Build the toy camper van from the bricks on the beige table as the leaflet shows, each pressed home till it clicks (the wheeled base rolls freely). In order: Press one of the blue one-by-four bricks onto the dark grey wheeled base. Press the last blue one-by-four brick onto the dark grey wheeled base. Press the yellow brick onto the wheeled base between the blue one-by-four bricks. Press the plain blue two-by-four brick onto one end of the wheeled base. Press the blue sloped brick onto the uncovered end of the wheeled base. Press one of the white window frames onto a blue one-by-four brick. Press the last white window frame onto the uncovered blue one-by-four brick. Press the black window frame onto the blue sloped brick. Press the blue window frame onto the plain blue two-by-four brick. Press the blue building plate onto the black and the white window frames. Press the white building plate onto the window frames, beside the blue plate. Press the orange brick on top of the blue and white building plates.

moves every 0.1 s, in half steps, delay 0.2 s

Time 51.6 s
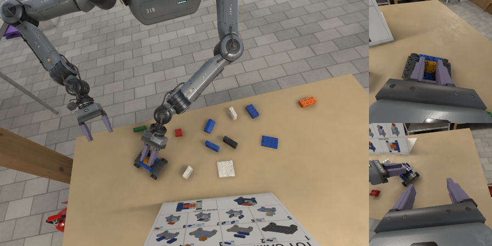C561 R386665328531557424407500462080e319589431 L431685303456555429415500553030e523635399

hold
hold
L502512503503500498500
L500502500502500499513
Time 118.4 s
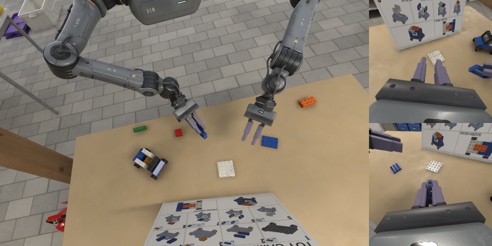C561 R489672331552554434421500439014e384596366 L533666312459557429414500551024e594607427

R425478519500536500500
R430484516501534502500
R433488512500532500500
R437492508500528500500
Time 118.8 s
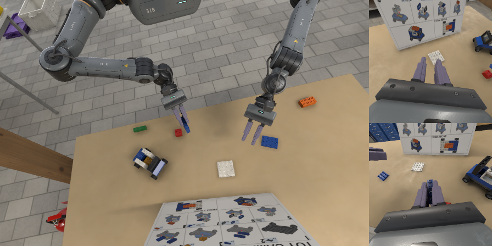C561 R473666336532554422407501462014e375602369 L533666312459557429414500551024e594607427

R440494505500526500500
R439498504498526501500
R428498501498530501500
R415498498501536502500e477584586
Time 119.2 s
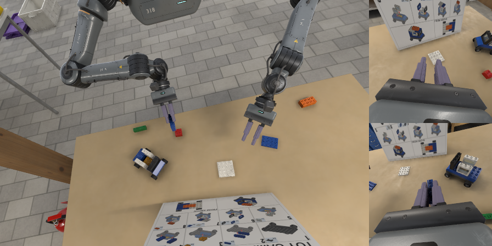C561 R459663338516554417402501482014e368628382 L533666312459557429414500551024e594607427

R410502493501538502500e477554567
R412504485500538500500
R420506471500538500500
R427510460500538500500
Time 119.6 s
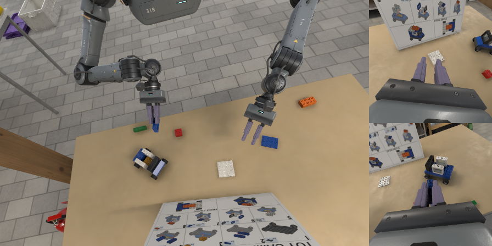C561 R441663337493554416400500508014e364645399 L533666313459557429414500551024e594607427

R441512449498538501500
R453514442500536500500
R470514443500530500500
R486510453500524500500
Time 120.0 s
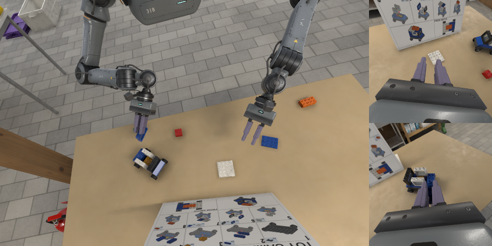C561 R427665329472554421406500534014e363647402 L532666312459557429414500551024e594607427

R497508467500516500500
R499506479500510500500
R500502488500506500500
R500502493
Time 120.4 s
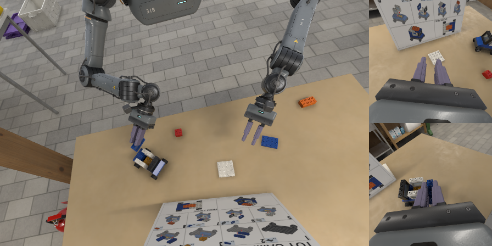C561 R423668318457554428414500552014e370647396 L533666312459557429414500551024e594607427

hold
hold
hold
L490484499500502500500
L475468497500506500497
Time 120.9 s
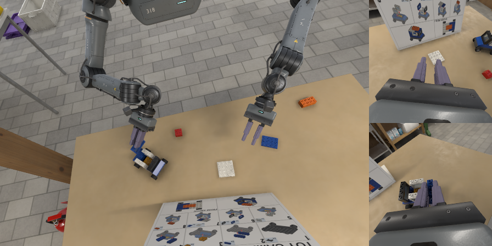C561 R423668316455554429415500553014e371646395 L533666312459557429414500551024e594607427

L448466494500512500500
L423472492500518500500
L404480492500520500500
L396488490500522500485
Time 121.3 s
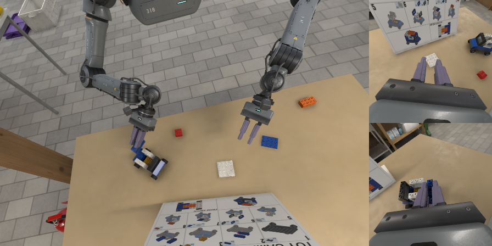C561 R423668316456554429415500553014e371646395 L529662312456557430415500553024e593605424

L394496491500522500500
L394500491500522500493
L394502491500524500500
L394506491500524500500
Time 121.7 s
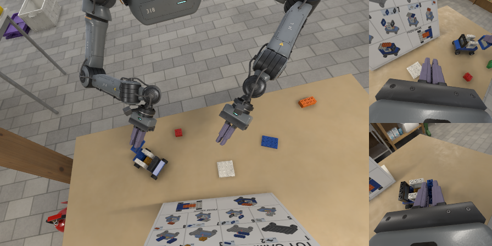C561 R423668316455554429415500553014e371646395 L504658310445557440426500568007e585606413

L394508491500522500500
L395512493500522500500e428498450
L397514492500522500500
L397516492500522500500
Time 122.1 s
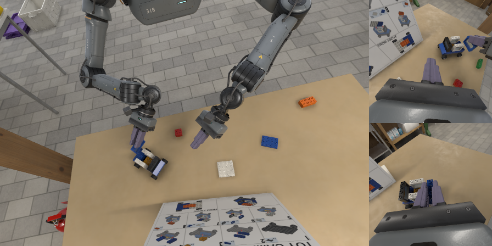C561 R423668316455554429415500553014e371646395 L483659308436557449438500579000e571607402

L397520492500522500500
L403524493500522500500
L420524495500518500500
L439524495500514500500
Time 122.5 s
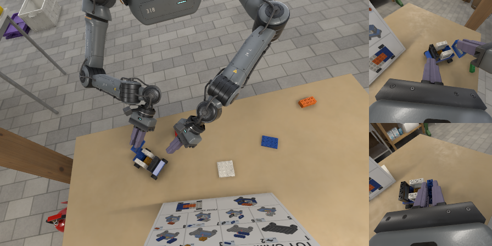C561 R423668316455554429415500553014e371646395 L460662306428557461453500588000e552607392

L461522498500510500500
L479518501500506500500
L493510500
hold
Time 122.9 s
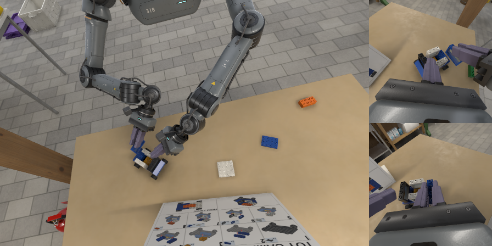C561 R422668316455554429415500553014e371646395 L443668305423557472466500594000e535608388

hold
hold
R487508482 L500502500
R478516464 L500504500
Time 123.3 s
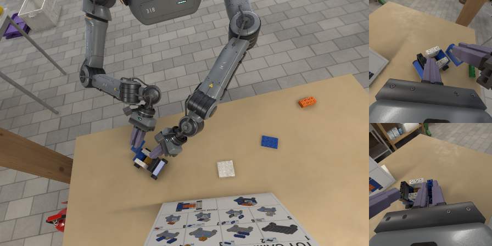C561 R423668316456554429415500553014e371646395 L442670305423557473467500594000e533609388

R480516467497500499500
R489516481
R497516495
R500512500
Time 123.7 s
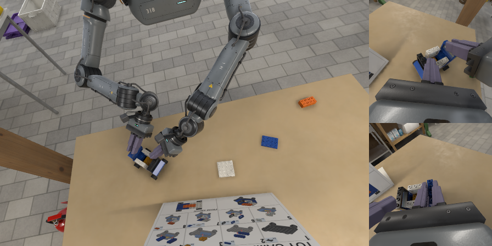C561 R419671311455554428415501553014e369642392 L442670304423557473467500594000e533609388

R500508500 L500502500
R499504498 L499504498
R500504500 L499506498
L500506500
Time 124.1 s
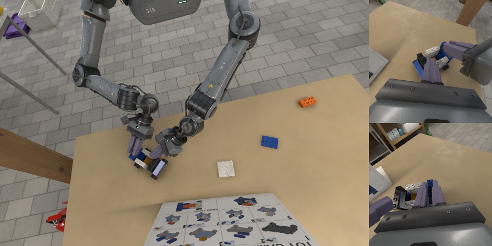C561 R419673310456554428415501553014e368641391 L442670305423557473467500594000e533609388

R500504500 L501506502
R498506501 L501506502
R499510503502500499500 L501506502
R498516504 L501506502
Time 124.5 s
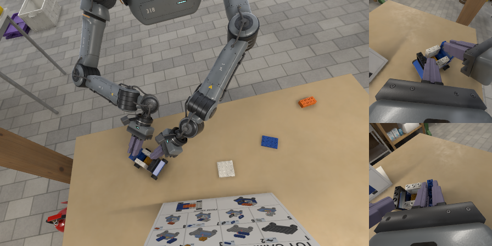C561 R419674310456554428415501553014e368640391 L442672305423557473467500594000e532610388

R499522505503500501500
R497526507
R497528507504500500500
hold
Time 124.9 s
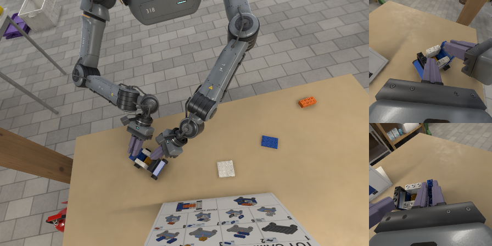C561 R419674310456554428415502553014e368641391 L442672304422557472467500594000e532610388

hold
R498514504503498501500 L501496506
R501502502 L500488504
R500496500501500502500
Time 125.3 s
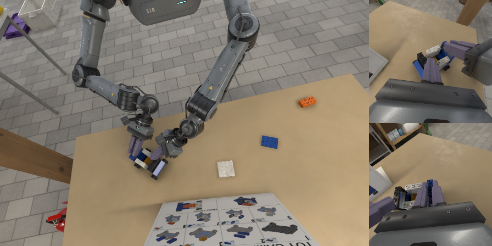C561 R419674310456554428415502553014e368641391 L442672304422557472467500594000e532610388

R502492499
hold
R500496500 L500498500
hold
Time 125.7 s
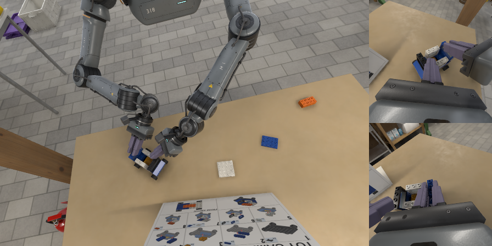C561 R419673310456554428415501553014e368641391 L442670304423557473467500594000e533609388

L500500500
hold
hold
R500502500
R500504500
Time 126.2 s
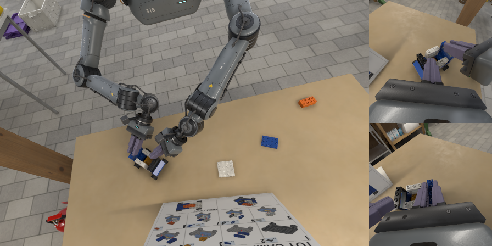C561 R419673310455554428415501553014e368641391 L442670304423557473467500594000e533609388

R500504500 L503502501
R500504500 L502504499
R500504500 L500506500
R500504500 L498506501
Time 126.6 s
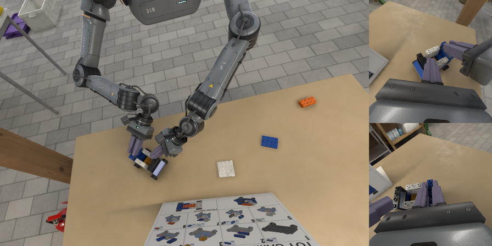C561 R419673310455554428415501553014e368641391 L442670304423557473467500594000e533609388

R498504501 L500506500
R498504501 L500506500
R501510502 L501506502
R499516503502500499500 L501506502
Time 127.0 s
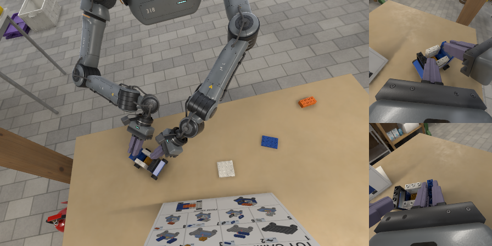C561 R419674310455554428415501553014e368640391 L442671304423557473467500594000e532609388

R498522504
R499522505503500498500
R497522507
hold
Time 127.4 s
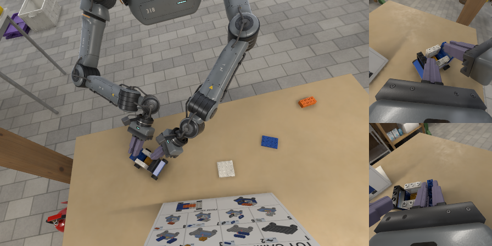C561 R419675310456554428415501553014e368640391 L442672304422557472467500594000e532610388

hold
R499522505
hold
R499522505504498500500
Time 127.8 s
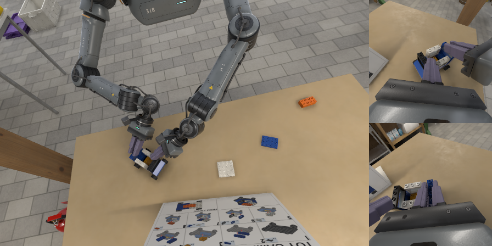C561 R419675310456554428415501553014e368640391 L442672304422557472467500594000e532610388

hold
R499518505
R499508503502500499500
R500502500500502500513 L503496505
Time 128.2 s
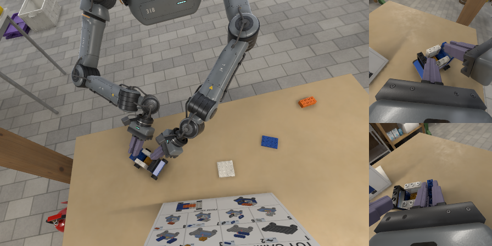C561 R419675310456554428415501553014e368640391 L442672304422557472467500594000e532610388

R500500500 L505478504502498499500
L512462500500490500500
L523460500499478498500
L537466503500470500510
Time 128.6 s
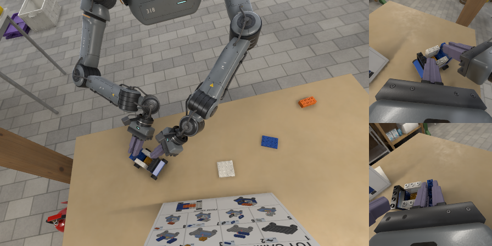C561 R419675310455554429416501554014e368640391 L443668305423557471465500594000e534609388

L548474506500466500506
R500492500500498500500 L555484507500464500511
R498474501500496500500 L557488505498464501500
R490460503500490500506 L557494505498464501518
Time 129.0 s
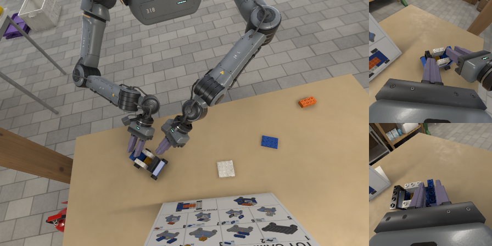C561 R419675310455554429416501554027e368640391 L452662306432557454444500583000e548608391

R482458509502480499500 L558498507500464500500
R471462513502472499519 L558500507500464500527
R462468518501468502500 L558502507500464500500
R457474521501466502524 L559504509500464500509
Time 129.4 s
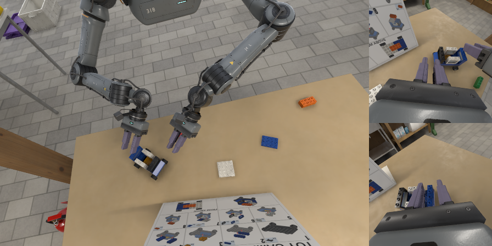C561 R416666311464555424410501544040e364641394 L465660307448557437423501564025e560610396

R457478521500464500500 L559506509500464500500
R453484523502464499513e387368537 L561508508500464500509
R447492525504466500500 L560508506500464500500
R451498527503464501500 L560510511500464500509
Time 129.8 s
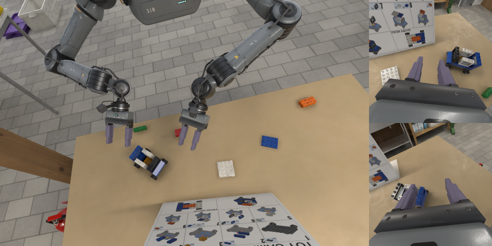C561 R407661316485554417402500518078e343626401 L479661309467557425408500540046e567613401

R454498528502464499500 L561510512500464500500
R454500528502464499500 L562510510500464500509
R453506526500464500500 L561510508500464500500
R456512524500466500500 L560512511499464498500
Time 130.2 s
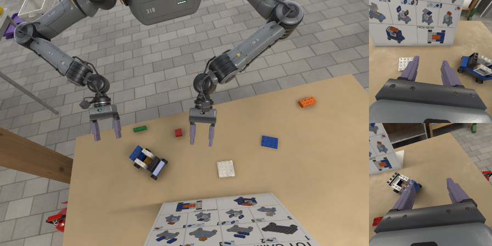C561 R396660322507557418400500491079e325604417 L492663311489557418401500514064e570616404

R466516521502472499500 L561512512499464498500
R478520513502478499500 L561514512500464500500
R490516506500484500500 L560514511500464500500
R495512503500492500500 L560514511500464500500
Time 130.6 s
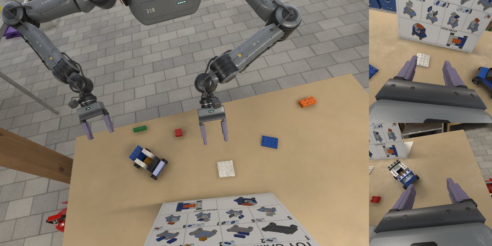C561 R387663327526557422405500468079e319590429 L506666314512556418401500486066e571620407

L559516513500462500500
L559518513500462500500
L559518513500464500500
R502500499 L559516513499464498500
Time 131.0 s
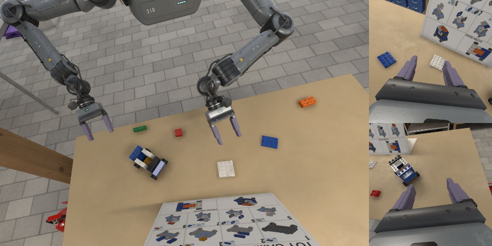C561 R386665328530557424407500463079e319589431 L519669317534557425409500459066e569629411

L558518514499464498500
L555518514500464500500
L557520513500464500500
L555522514500464500500
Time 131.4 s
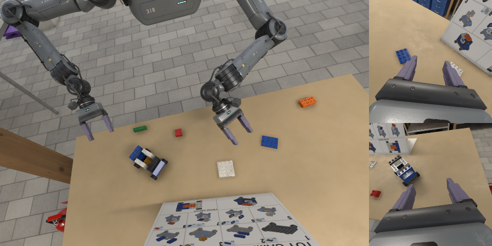C561 R387665328530557424407500463079e319589430 L532673320554556437424500435066e567636414

L555522514500464500500
L554524512500464500500
L551526511500464500500
L546526510499466498500
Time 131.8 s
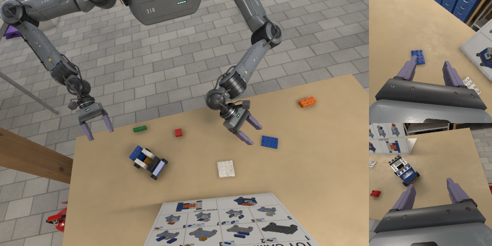C561 R387665328530557424407500463079e319589430 L543677322567556452442500419066e563640415

L539524507499470498500
L528520504500478500500
L517514501500486500500
L507508500500492500500
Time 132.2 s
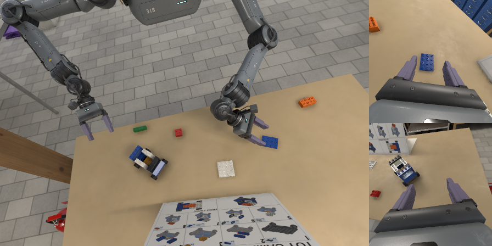C561 R387665328530557424407500463079e319589430 L553683325578556471465500406066e560641414

L503504501
hold
hold
hold
L508500498
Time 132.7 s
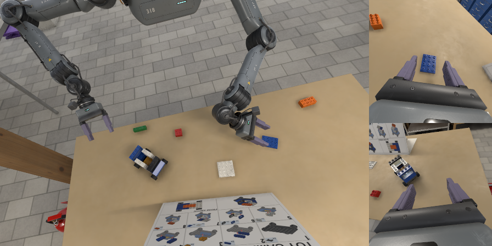C561 R387665328530557424407500463079e319589430 L556685325579556476472500404066e558641413

L517504494
L528524492
L532546490
L524542493
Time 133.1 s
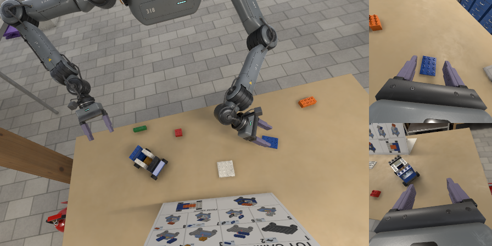C561 R387665328530557424407500463079e319589430 L559686324579556476472500404066e559641413

L512526497
L504516500
L500510500
L499506498
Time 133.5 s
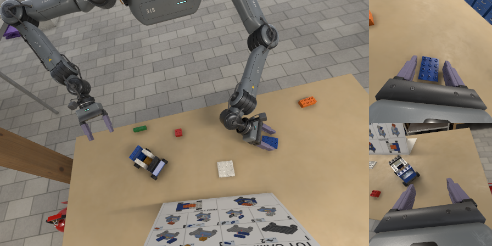C561 R387665328530557424407500463079e319589430 L563693323579556476472500404066e559639412

hold
L500500500
hold
L501500502502500499460
L500500500502500499460
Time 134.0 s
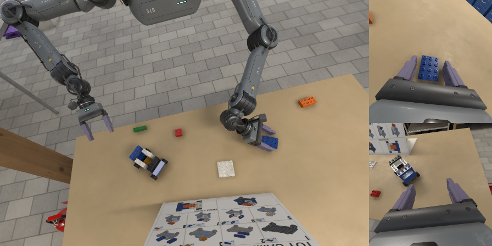C561 R387665328530557424407500463079e319589430 L563695323579556476472500404066e559639412

L499500498500500500460
L500500500500502500460
L500500500500502500460
L500500500500500500490
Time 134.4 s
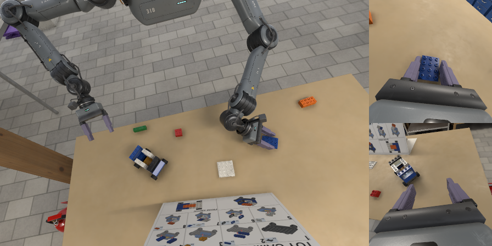C561 R387665328530557424407500463079e319589430 L563695323580556477471500404047e558639411

L498496501500500500490
L497480499500502500490
L496462498500508500500
L486444497500518500500
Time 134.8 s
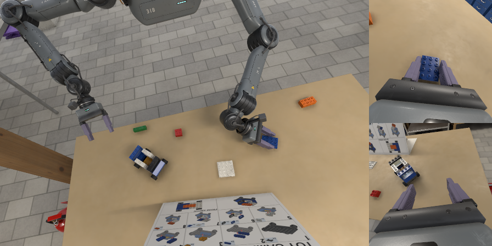C561 R386665328530557424407500463079e319589430 L563694323579556476471500404046e559639412

L474434495500526500500
L456434493500532500500
L441438491500536500500
L431444490500536500500
